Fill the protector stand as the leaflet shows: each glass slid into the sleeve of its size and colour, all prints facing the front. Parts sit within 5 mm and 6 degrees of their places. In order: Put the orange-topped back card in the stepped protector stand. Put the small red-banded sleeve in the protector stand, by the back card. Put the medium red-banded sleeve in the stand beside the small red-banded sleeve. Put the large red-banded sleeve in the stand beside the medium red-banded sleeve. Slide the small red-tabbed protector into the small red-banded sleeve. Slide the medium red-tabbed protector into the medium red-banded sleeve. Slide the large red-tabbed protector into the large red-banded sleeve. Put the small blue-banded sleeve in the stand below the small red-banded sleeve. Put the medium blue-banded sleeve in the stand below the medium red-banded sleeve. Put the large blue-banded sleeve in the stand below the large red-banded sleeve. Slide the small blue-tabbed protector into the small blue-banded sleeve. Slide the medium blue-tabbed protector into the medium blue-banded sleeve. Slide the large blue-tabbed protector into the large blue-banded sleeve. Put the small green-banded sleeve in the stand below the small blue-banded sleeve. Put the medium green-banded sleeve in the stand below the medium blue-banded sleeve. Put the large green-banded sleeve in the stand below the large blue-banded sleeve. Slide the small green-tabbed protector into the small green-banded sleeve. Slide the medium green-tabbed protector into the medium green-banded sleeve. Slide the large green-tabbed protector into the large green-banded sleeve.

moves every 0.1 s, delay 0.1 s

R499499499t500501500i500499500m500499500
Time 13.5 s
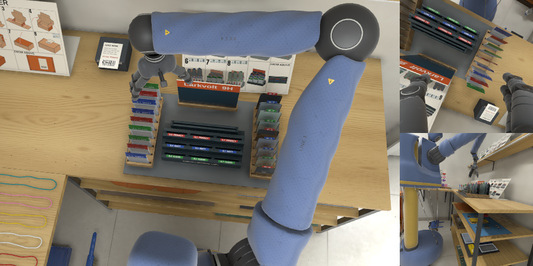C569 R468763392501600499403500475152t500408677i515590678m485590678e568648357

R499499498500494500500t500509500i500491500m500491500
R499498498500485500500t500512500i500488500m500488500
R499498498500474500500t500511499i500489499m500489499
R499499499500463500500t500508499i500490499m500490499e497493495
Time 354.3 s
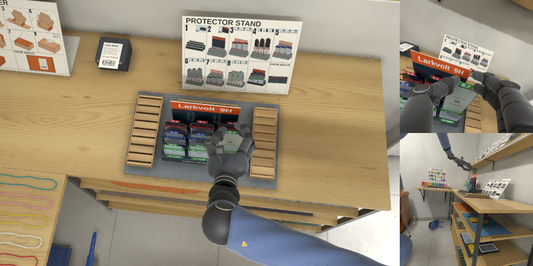C569 R521752348514542590596473498026t500475676i515521678m485526678e602675232

R499532496
R499539496
R499541497e495518517
R499541497
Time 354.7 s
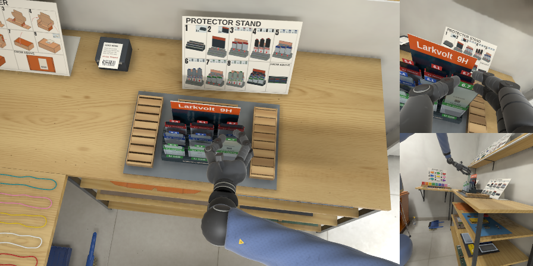C569 R522769347514542590596473498026t500475676i515521678m485526678e601681239

R498537497
R499528498
R500517498t500502500m500497499
R499506498t500501500m500499500
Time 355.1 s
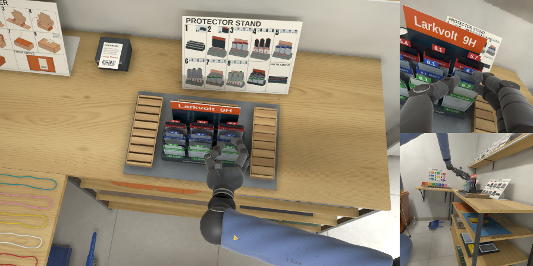C569 R522781346514542590596473498026t500475677i515521678m485526678e599687244

Rt500499500i500501500m500501500
Rt500498500i500503500m500502500
Rt500496500i500504500m500504500
Rt500496500i500505500m500504500
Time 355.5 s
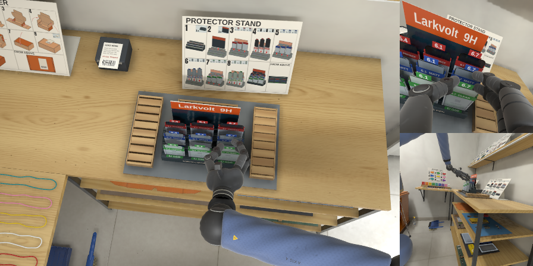C569 R521782346514542590596473498030t500473677i515523678m485528678e599687244

Ri500506500m500502500
R499499499m500499500
Rt500499500m500499500
hold
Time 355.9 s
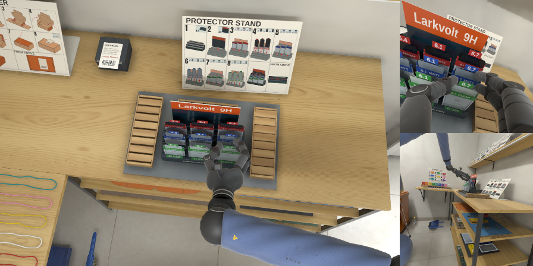C569 R521782346514542590596473498037t500470677i515529678m485530678e599687244

hold
R499491496
R498483493t500496500i500504500m500503500
R497477485t500488500i500512501m500512500
R496475477t500484500i500516501m500516500e499482487
